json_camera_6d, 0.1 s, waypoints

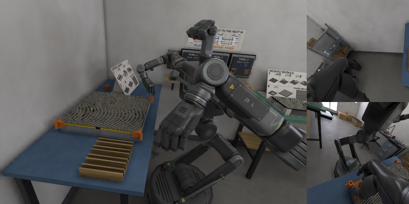R -13 -74 1373, 11 85 52, 58 38 -72, 21, tips 15 22 124, 15 72 125, 6 43 74, -10 40 66, -21 39 59. L 45 125 443, -7 90 44, 73 -26 64, 72, tips 15 12 123, 15 -105 124, 6 -44 74, -10 -40 66, -22 -39 60. Base. Camera 651, 7 -89 -44
{"right": {"position": [-0.013, -0.074, 1.373], "rotation": [0.808, -0.379, 0.450, 0.579, 0.376, -0.723], "gripper": 0.021, "thumb": [0.015, 0.022, 0.124], "index": [0.015, 0.072, 0.125], "middle": [0.006, 0.043, 0.074], "ring": [-0.010, 0.040, 0.066], "little": [-0.021, 0.039, 0.059]}, "left": {"position": [0.045, 0.125, 0.443], "rotation": [-0.685, -0.364, 0.631, 0.725, -0.255, 0.639], "gripper": 0.072, "thumb": [0.015, 0.012, 0.123], "index": [0.015, -0.105, 0.124], "middle": [0.006, -0.044, 0.074], "ring": [-0.010, -0.040, 0.066], "little": [-0.022, -0.039, 0.060]}, "base": [0.000, 0.000, 0.000]}

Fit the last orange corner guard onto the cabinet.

{"right": {"position": [-0.010, -0.085, 1.363], "rotation": [0.807, -0.368, 0.462, 0.583, 0.374, -0.721], "gripper": 0.022, "thumb": [0.015, 0.022, 0.124], "index": [0.015, 0.072, 0.125], "middle": [0.006, 0.043, 0.075], "ring": [-0.010, 0.040, 0.065], "little": [-0.021, 0.039, 0.060]}, "left": {"position": [0.036, 0.134, 0.446], "rotation": [-0.685, -0.364, 0.631, 0.725, -0.255, 0.639], "gripper": 0.062, "thumb": [0.015, 0.006, 0.125], "index": [0.015, -0.092, 0.126], "middle": [0.006, -0.043, 0.075], "ring": [-0.010, -0.040, 0.065], "little": [-0.021, -0.039, 0.059]}, "base": [0.000, 0.000, 0.000]}
